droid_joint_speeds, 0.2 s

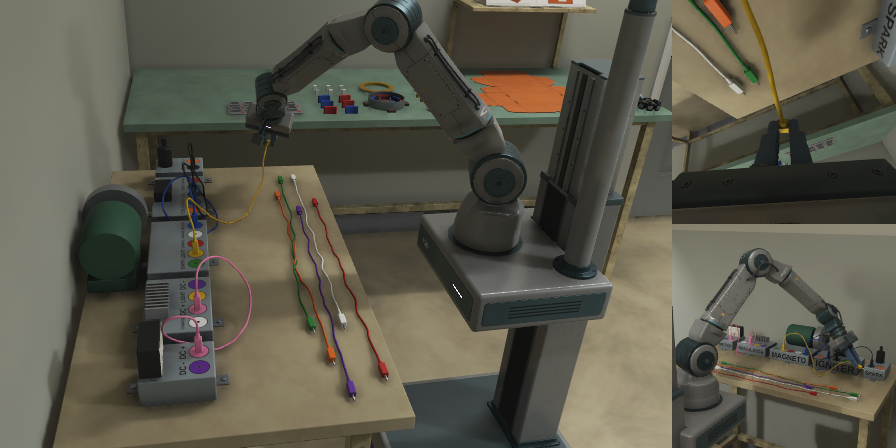R joints 19 35 -20 98 -41 36 -71, 486 -431 925, -7 -62 -78, 93 -32 17, 11. Torso joints 458. Base. Camera 715 1209 1580, -22 -85 -48, -97 22 5

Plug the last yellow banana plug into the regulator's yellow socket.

[0.01, -0.39, 0.27, -0.06, 0.52, 0.46, -0.04, 1.00, 0.000, 0.000, 0.000, 0.00]
